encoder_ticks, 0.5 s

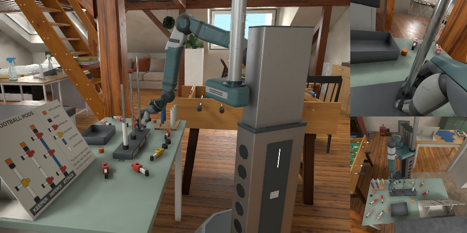R joints -50 60 111 -35 38, 394 442 49, -14 40 -91, 94 35 1, 20, tips 15 28 124, 22 64 125, 4 63 125. Torso joints 696. Base. Camera -910 760 504, 89 -36 -28, -37 -93 0
1484,2733,3310,1649,2475,20,15,28,124,22,64,125,4,63,125,696,0,0,2048

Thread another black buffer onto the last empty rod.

1484,2733,3310,1649,2476,44,15,16,125,22,76,126,4,76,125,696,0,0,2048
